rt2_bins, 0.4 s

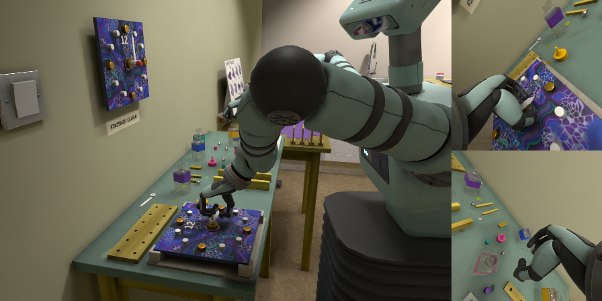R 469 -383 144, 0 0 -100, 100 0 0, 16, tips 13 19 90, 14 60 91, 5 36 62. L 486 86 33, 0 0 -100, -100 6 0, 7, tips 15 -25 90, 15 -54 92, 6 -37 62. Base. Camera 393 710 430, 10 -94 -34, -99 -10 -1

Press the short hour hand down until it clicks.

0 128 128 128 128 128 128 204 128 128 128 128 128 128 128 128 128 127 131 133 127 127 119 233 128 128 128 128 128 128 128 128 128 128 128 128
